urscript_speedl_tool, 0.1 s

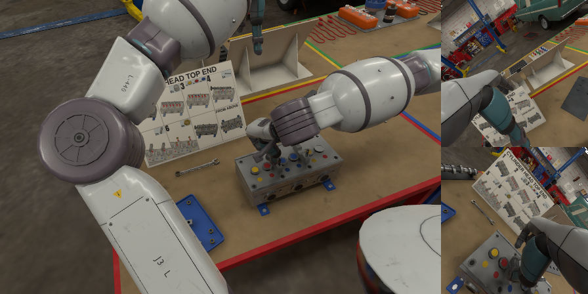R 81 591 505, 16 98 8, -48 0 87, 14, tips 24 34 134, 26 82 136, 9 54 93. L 43 314 687, 0 100 0, 33 0 -95, 119, tips 22 14 152, 30 -130 154, 6 -130 154. Base. Camera 752, -7 73 68, 100 9 0

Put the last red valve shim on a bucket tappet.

speedl(in_tool([0.010, 0.065, -0.114, -0.11, 0.12, -0.63]), a=5) # right
rq_move(228) # right
set_thumb([-0.001, 0.009, 0.000]) # right
set_index([0.000, 0.000, 0.000]) # right
set_middle([0.000, 0.000, 0.000]) # right
speedl(in_tool([0.000, 0.000, 0.000, 0.00, 0.00, 0.00]), a=5) # left
rq_move(0) # left
set_thumb([0.000, 0.000, 0.000]) # left
set_index([0.000, 0.000, 0.000]) # left
set_middle([0.000, 0.000, 0.000]) # left
set_base([0.000, 0.000, 0.00])
